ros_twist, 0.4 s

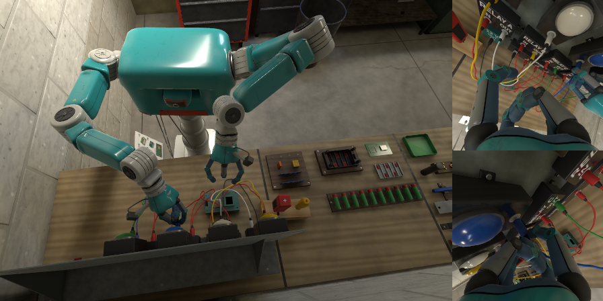R 618 56 1156, 56 38 -74, -82 12 -56, 0, tips 0 22 80, 7 0 120, 0 -8 98, -7 0 120. L 500 187 1192, 60 -5 -80, 79 -7 60, 0, tips 0 -22 80, 30 0 124, 0 8 99, -30 0 123. Base. Camera 712 187 1860, -42 1 -91, 0 100 1

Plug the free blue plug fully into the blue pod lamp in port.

right_twist: {linear: {x: 0.006, y: -0.002, z: 0.001}, angular: {x: 0.08, y: 0.01, z: 0.02}}
right_gripper: {position: 0.000}
right_thumb: {thumb_x: 0.000, thumb_y: 0.000, thumb_z: 0.000}
right_index: {index_x: 0.000, index_y: 0.000, index_z: 0.000}
right_middle: {middle_x: 0.000, middle_y: 0.000, middle_z: 0.000}
right_ring: {ring_x: 0.000, ring_y: 0.000, ring_z: 0.000}
left_twist: {linear: {x: -0.001, y: 0.000, z: 0.000}, angular: {x: 0.00, y: 0.00, z: 0.00}}
left_gripper: {position: 0.000}
left_thumb: {thumb_x: 0.000, thumb_y: 0.000, thumb_z: 0.000}
left_index: {index_x: 0.000, index_y: 0.000, index_z: 0.000}
left_middle: {middle_x: 0.000, middle_y: 0.000, middle_z: 0.000}
left_ring: {ring_x: 0.000, ring_y: 0.000, ring_z: 0.000}
cmd_vel: {linear: {x: 0.000, y: 0.000}, angular: {z: 0.000}}
